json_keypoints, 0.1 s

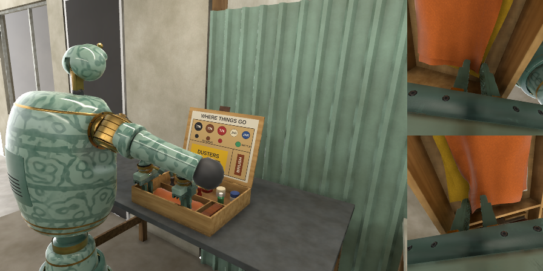R 363 -272 43, 14 1 -99, 99 9 14, 20. L 337 -50 40, 12 2 -99, -99 -9 -12, 20. Base. Camera -371 -969 599, 74 63 -23, 65 -76 4
{"right": {"points": [346.3, -273.4, 161.3, 343.5, -274.1, 39.7, 382.7, -270.6, 45.3]}, "left": {"points": [323.4, -52.0, 158.9, 317.8, -51.8, 37.5, 357.0, -48.2, 42.1]}, "base": [0.0, 0.0, 0.000]}

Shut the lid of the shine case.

{"right": {"points": [352.9, -272.2, 178.2, 345.1, -273.3, 56.3, 390.3, -269.2, 61.9]}, "left": {"points": [327.0, -51.1, 173.7, 317.8, -51.0, 52.0, 361.9, -47.0, 56.8]}}
